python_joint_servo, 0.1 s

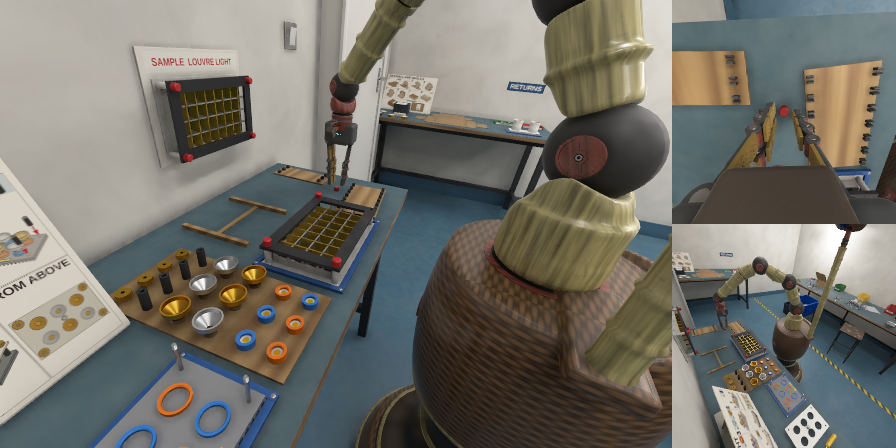R joints 28 27 32 77 0 44 53, 595 -294 45, 0 0 -100, -99 -16 0, 26. Torso joints 136. Base. Camera 149 530 412, 41 -76 -50, -86 -50 7
arm.servo_j([0.482, 0.474, 0.560, 1.340, 0.003, 0.765, 0.924])
arm.gripper.move(0.026)
torso.move(0.136)
base.move(0.000, 0.000, 0.000)

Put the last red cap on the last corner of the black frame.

arm.servo_j([0.480, 0.489, 0.570, 1.337, 0.003, 0.741, 0.925])
